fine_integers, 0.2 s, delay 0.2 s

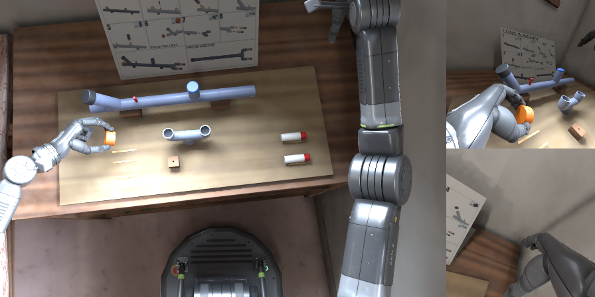R 740 -273 276, 5 -1 -100, 99 -11 5, 96, tips 15 -12 123, 21 106 124, 4 106 125, -13 107 122, -28 104 102. L 500 304 86, 2 -77 -64, -99 7 -11, 31, tips 15 -23 124, 24 -69 126, 6 -68 125, -10 -43 56, -22 -42 51. Base. Camera 267 -2 1019, 21 -1 -98, -2 -100 1
74047,-27277,27635,23162,20642,520,9600,1497,-1209,12305,2110,10568,12423,396,10635,12531,-1253,10672,12162,-2814,10438,10221,50007,30352,8621,16177,-18219,8672,3066,1456,-2305,12408,2354,-6924,12561,557,-6816,12504,-1004,-4335,5564,-2183,-4161,5093,0,0,0

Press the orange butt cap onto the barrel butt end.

74052,-27296,27604,23171,20649,528,9600,1492,-1200,12307,2112,10562,12425,393,10631,12533,-1256,10666,12164,-2816,10434,10224,55534,38687,8138,15482,-15093,10459,1579,1556,-4404,11808,2187,-5685,12254,554,-5827,12183,-1017,-4364,5538,-2136,-4137,5145,0,-1,3
